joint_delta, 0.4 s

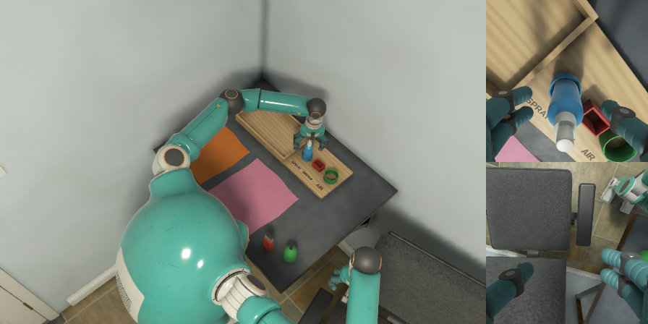R joints 55 102 -17 127 -70 96 109, 349 -344 227, -1 0 -100, -49 87 0, 69, tips 0 -44 145, 12 43 146, -12 43 146. L joints 96 51 -72 68 -91 85 3, 611 218 84, 0 -1 -100, 82 -57 0, 72, tips 0 45 146, 12 -44 147, -12 -43 147. Torso joints 433. Base. Camera -111 -566 1550, 26 49 -83, 87 -50 -2

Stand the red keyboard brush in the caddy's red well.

R500501500500500499500501t500499500i500501500m500501500 L516508506506508520502491t500495500i500505500m500504500 B500500500
